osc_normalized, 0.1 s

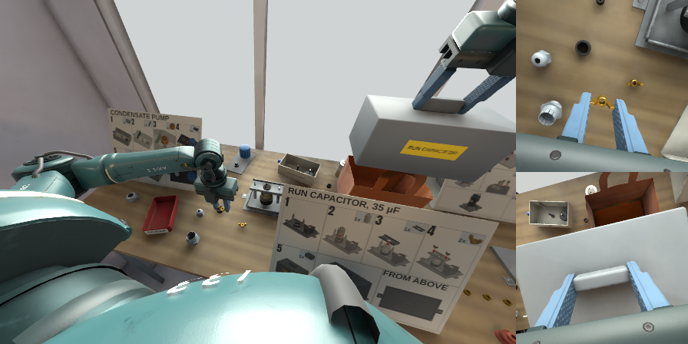R 511 -169 1293, 30 4 -95, 12 -99 0, 59. L 362 251 958, 0 0 -100, 13 -99 0, 28. Base. Head 21 44. Camera 106 29 1419, 67 26 -69, 36 -93 0

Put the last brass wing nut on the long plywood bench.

[0.000, 0.000, 0.000, 0.000, 0.000, 0.000, 0.10, -0.017, 0.001, -0.043, 0.004, -0.013, -0.099, 1.00, 0.000, 0.000, 0.000, 0.000, 0.000]
